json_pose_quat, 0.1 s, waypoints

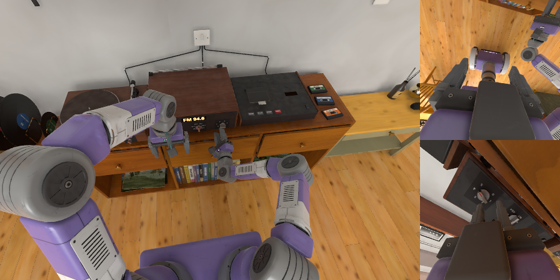R 633 -153 821, 100 -2 0, 2 62 -79, 30. L 425 59 1043, 0 0 -100, 0 -100 0, 94. Camera 40 -11 1656, 55 -9 -83, -16 -99 0
{"right": {"position": [0.633, -0.153, 0.821], "rotation": [0.634, -0.301, 0.638, -0.317], "gripper": 0.030}, "left": {"position": [0.425, 0.059, 1.043], "rotation": [0.000, 1.000, 0.000, 0.000], "gripper": 0.094}}

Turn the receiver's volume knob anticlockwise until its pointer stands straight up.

{"right": {"position": [0.645, -0.169, 0.822], "rotation": [0.604, -0.351, 0.614, -0.368]}}
